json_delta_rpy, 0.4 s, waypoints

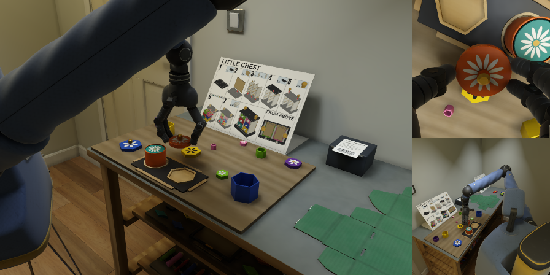R 570 20 107, 1 1 -100, -76 65 0, 66, tips 0 -43 177, 15 45 178, -15 45 178. Base. Camera 300 -876 545, 33 84 -42, 93 -36 2

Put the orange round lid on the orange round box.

{"arm": {"position": {"x": -57.4, "y": 31.4, "z": 3.7}, "rotation": {"roll": 0.2, "pitch": 0.8, "yaw": -7.8}, "grip": 0.34, "thumb": {"thumb_x": 0.0, "thumb_y": 2.8, "thumb_z": -0.3}, "index": {"index_x": 0.0, "index_y": -2.6, "index_z": -0.3}, "middle": {"middle_x": 0.0, "middle_y": -2.5, "middle_z": -0.3}}, "base": {"forward": -0.1, "left": 0.0, "turn_left": 0.0}}
